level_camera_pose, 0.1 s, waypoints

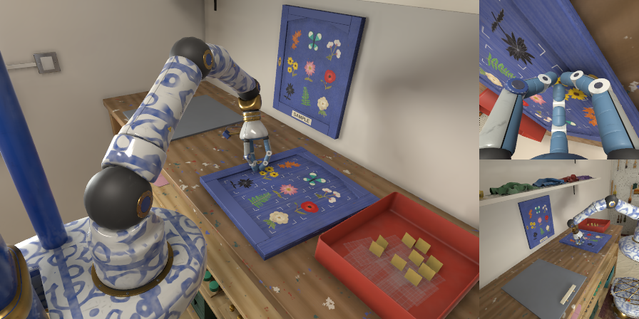R 77 558 850, 15 90 -41, 66 22 72, 7, tips 0 -11 147, 9 5 146, -10 6 147. Base. Camera 593, 2 53 85, 100 -3 0
R519639463515590459566522572007t500500500i500500500m500500500 B500500500

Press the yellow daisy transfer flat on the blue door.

R519641463515590459566522572007i501500500
